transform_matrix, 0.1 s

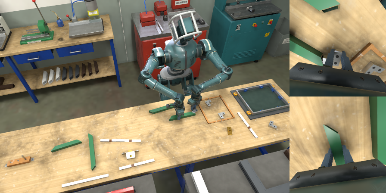R 503 -175 916, 1 0 -100, -100 1 -1, 30. L 454 -26 919, 1 0 -100, -40 92 0, 22. Base. Camera 1442 -589 2250, -67 11 -73, 22 97 -5
right matrix: -0.006 -1.000 0.009 0.503 -1.000 0.006 0.004 -0.175 -0.004 -0.009 -1.000 0.916; gripper: 0.030
left matrix: -0.918 -0.396 0.009 0.454 -0.396 0.918 0.005 -0.026 -0.010 0.001 -1.000 0.919; gripper: 0.022
base: 0.000 0.000 0.000

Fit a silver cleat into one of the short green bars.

right matrix: -0.003 -1.000 0.009 0.502 -1.000 0.003 -0.004 -0.175 0.004 -0.009 -1.000 0.915; gripper: 0.000
left matrix: -0.967 -0.255 0.019 0.460 -0.255 0.967 0.003 -0.022 -0.019 -0.002 -1.000 0.920; gripper: 0.000
